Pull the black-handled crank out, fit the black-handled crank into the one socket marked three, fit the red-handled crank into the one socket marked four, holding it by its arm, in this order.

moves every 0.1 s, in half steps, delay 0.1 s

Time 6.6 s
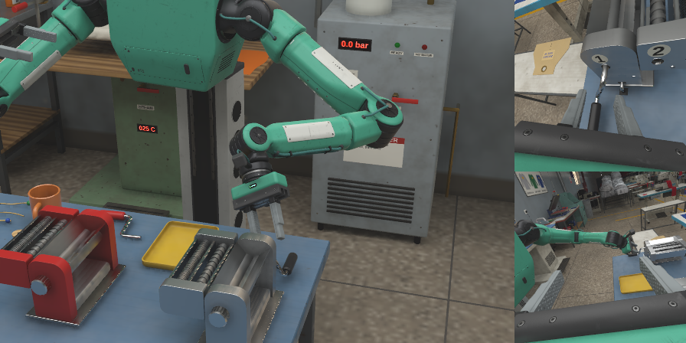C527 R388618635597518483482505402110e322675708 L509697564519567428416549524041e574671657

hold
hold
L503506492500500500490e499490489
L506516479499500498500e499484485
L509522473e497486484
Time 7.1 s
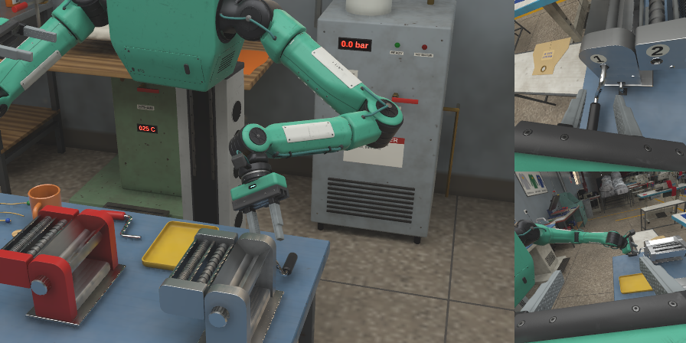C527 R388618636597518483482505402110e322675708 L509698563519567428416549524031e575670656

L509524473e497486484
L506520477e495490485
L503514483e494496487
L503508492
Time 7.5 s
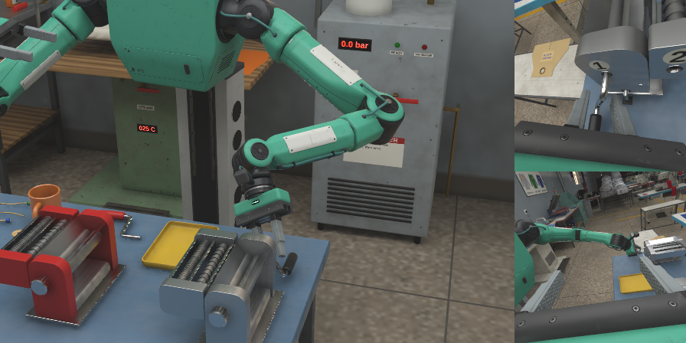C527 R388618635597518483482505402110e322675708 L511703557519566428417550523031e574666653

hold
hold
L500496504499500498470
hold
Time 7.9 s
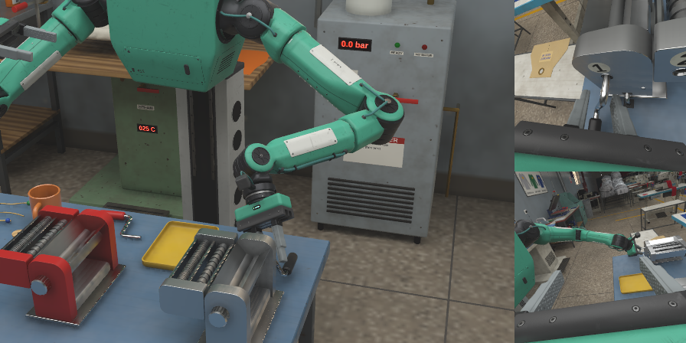C527 R388618635597518483482505402110e322675708 L511705555519566428417550524031e574666653

L499498503500500500500
hold
hold
hold
L501498511
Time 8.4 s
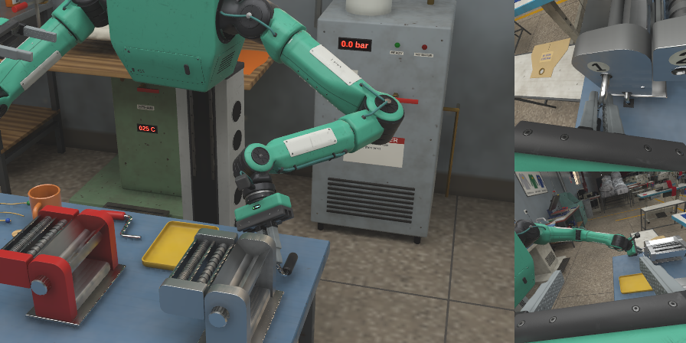C527 R388618635597518483482505402110e322675708 L511705556519566427417550523008e574666653

L504498522
L507498532
L505498538501500502500
L491498540503500512500
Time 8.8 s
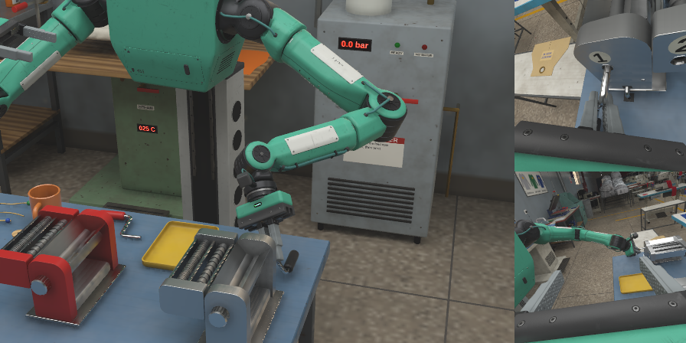C527 R388618635597518483482505402110e322675708 L512705559519566427417550523008e576665654

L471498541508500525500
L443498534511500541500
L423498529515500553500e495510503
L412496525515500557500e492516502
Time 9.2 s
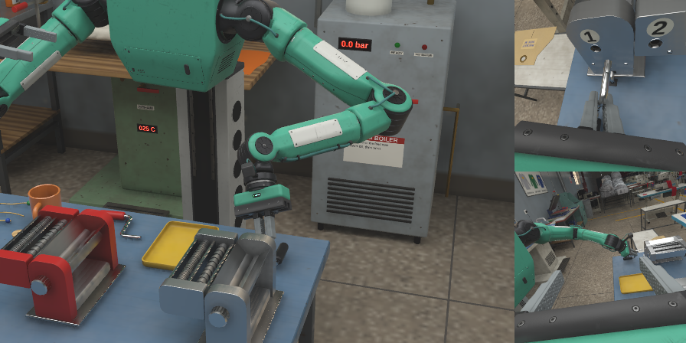C527 R388618635597518483482505402110e322675708 L506705567506572431409532526008e580663658

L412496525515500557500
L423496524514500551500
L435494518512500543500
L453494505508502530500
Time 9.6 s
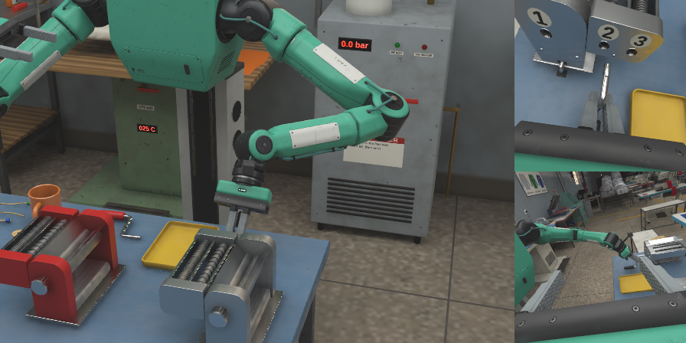C527 R388618635597518483482505402110e322675708 L488705573475576440404489526009e578667659

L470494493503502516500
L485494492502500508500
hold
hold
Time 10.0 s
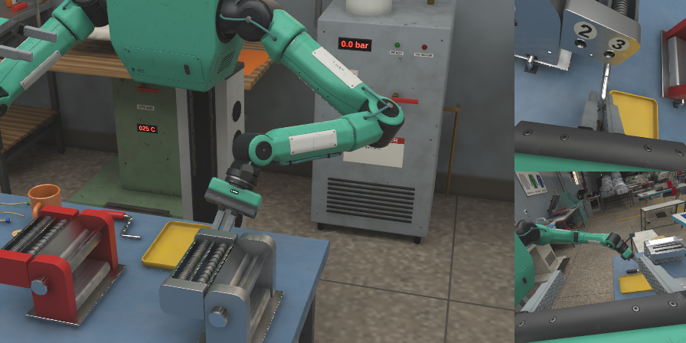C527 R388618635597518483482505402110e322675708 L480704572463574444407473526009e575671658

L500498504
hold
hold
L500496500
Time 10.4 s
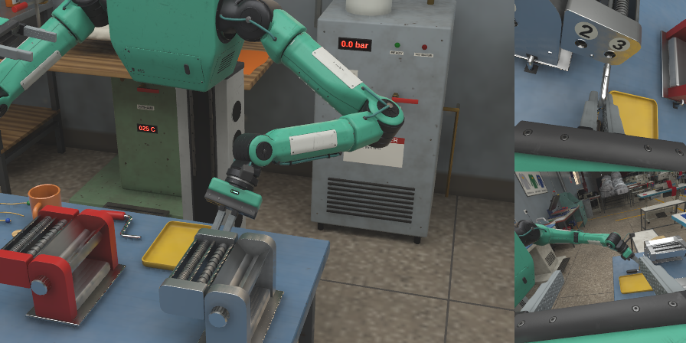C527 R388618635597518483482505402110e322675708 L480704572463574444407473526009e575671659

L498494496
L496494493
L496494493502500499500
L496494493
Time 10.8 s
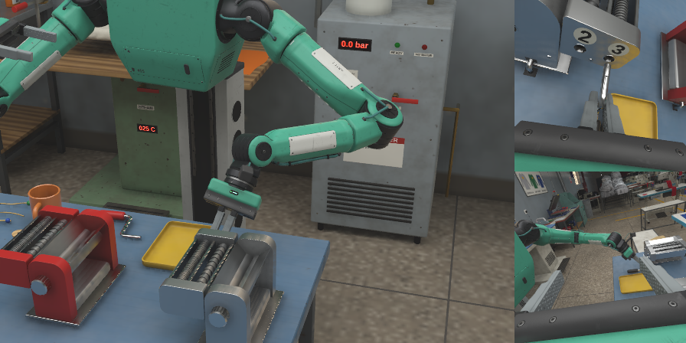C527 R388618635597518483482505402110e322675708 L480704571463574444407473526009e575671658

L496496493
L496496493
L496494493
L497496495
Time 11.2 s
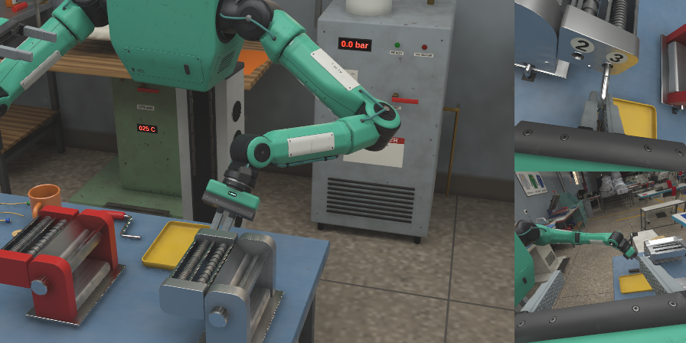C527 R388618635597518483482505402110e322675708 L479704568463574444407473525009e573672656

L497496495
L496496493
L497496490
L497496490
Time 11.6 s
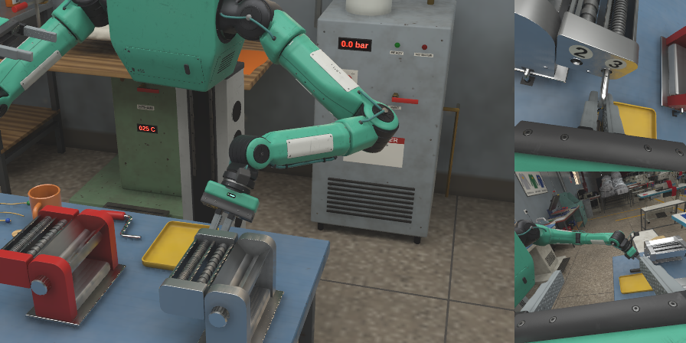C527 R388618635597518483482505402110e322675708 L479703567463574444407473526009e572673655

L496496491
L496496491
L497496488
L497496490
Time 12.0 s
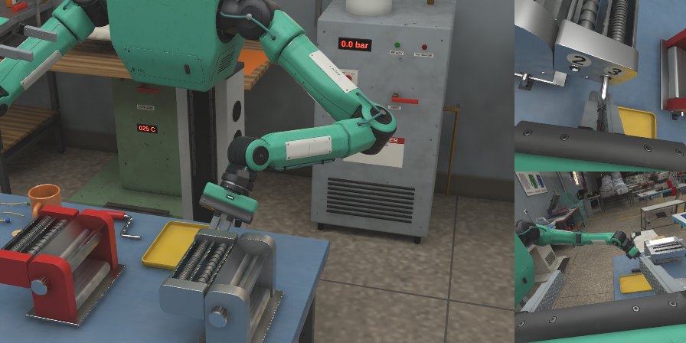C527 R388618636597518483482505402110e322675708 L478703565463574444407473525009e570673654

hold
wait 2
L498498501
hold
hold
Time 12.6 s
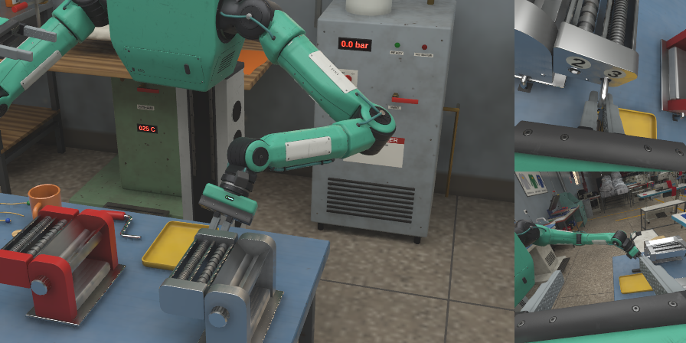C527 R388618635597518483482505402110e322675708 L478704564463574444407473525009e570674654

hold
L499496503
hold
hold
hold
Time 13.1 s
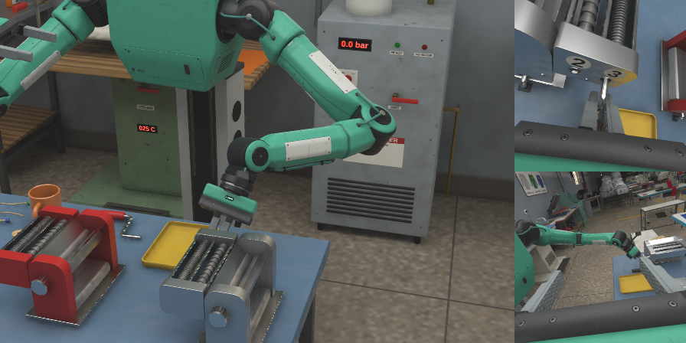C527 R388618635597518483482505402110e322675708 L478704564463574444407473525009e570674654

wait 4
L499498503500500500526
hold
hold
hold
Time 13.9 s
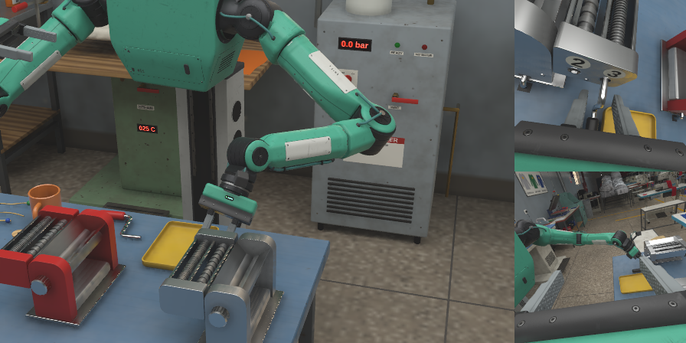C527 R388618635597518483482505402110e322675708 L478704564463574444407473525035e570674654

L502496504
L505482511
L512468521
L513460536499500498500
L503458552501500497500
